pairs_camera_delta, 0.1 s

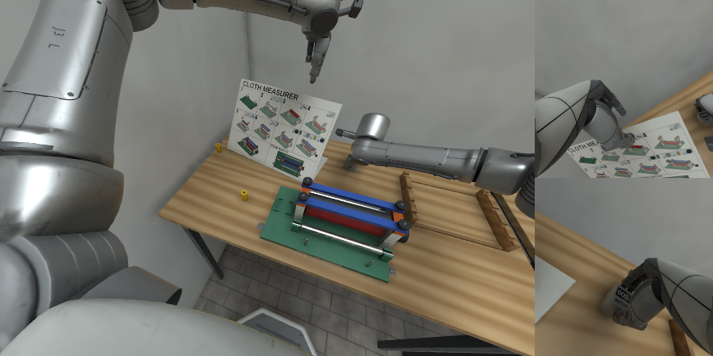R 347 -73 746, 0 68 73, 55 -61 57, 38, tips 14 23 134, 25 77 136, 6 77 135, -11 47 60. L 149 -319 569, 0 68 73, -35 69 -64, 24, tips 14 -23 134, 16 -79 136, 7 -47 80, -11 -43 71. Base. Camera 543, 0 -68 -73

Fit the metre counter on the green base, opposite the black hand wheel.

R: position x=-3 y=-20 z=-25 rotation rx=+0.0 ry=-0.2 rz=-0.2 grip=-15 thumb thumb_x=+3 thumb_y=+37 thumb_z=-12 index index_x=-1 index_y=-20 index_z=-5 middle middle_x=-1 middle_y=-18 middle_z=-6 ring ring_x=+0 ring_y=+0 ring_z=+0 | L: position x=+0 y=+0 z=+0 grip=-1 thumb thumb_x=+0 thumb_y=+0 thumb_z=+0 index index_x=+0 index_y=+0 index_z=-1 middle middle_x=+0 middle_y=+0 middle_z=+0 ring ring_x=+0 ring_y=+0 ring_z=+0
